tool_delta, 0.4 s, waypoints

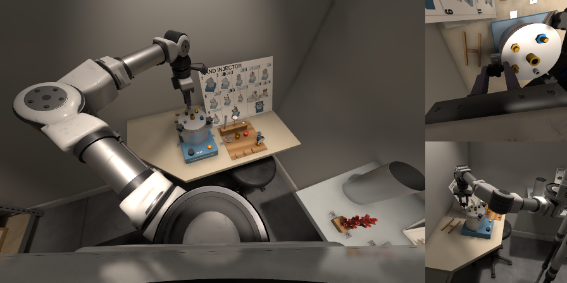R -113 416 516, 0 100 -1, 39 -1 -92, 30. Base. Head -1 55. Camera 621, 0 82 57, 100 0 0

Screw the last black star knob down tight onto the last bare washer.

R500501507500500500470 B500500500 E500500
